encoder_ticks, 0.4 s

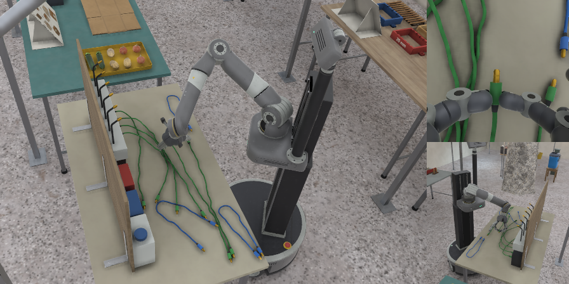R joints 28 60 66 118 122 -97 65, 544 75 861, 21 -42 -88, -69 -70 18, 7, tips 0 -19 158, 30 94 177, 0 11 161, -30 95 176. Torso joints 741. Base. Camera 231 1498 2454, 5 -68 -73, -98 -17 9
2367,2729,2803,3392,3431,950,2793,7,0,-19,158,30,94,177,0,11,161,-30,95,176,741,0,0,2048

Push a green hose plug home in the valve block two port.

2392,2762,2831,3405,3334,930,2636,0,0,0,145,30,94,176,0,-19,138,-30,95,177,740,0,0,2048
